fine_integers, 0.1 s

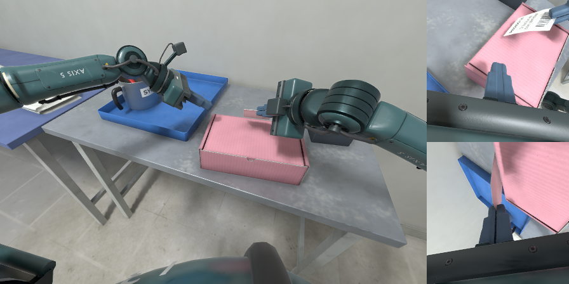R 521 -10 172, 67 51 -54, -62 -1 -79, 0. L 547 142 154, 34 -72 -60, -90 -43 0, 0. Base. Camera 110 19 428, 72 17 -68, 23 -97 0
52074,-979,17180,-17187,13018,-3245,22,54700,14223,15413,20736,-13091,10309,0,0,0,0

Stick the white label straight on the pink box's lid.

51864,-556,17127,-17175,13027,-3204,3,54697,14206,15408,20733,-13091,10309,46,1,-8,-3
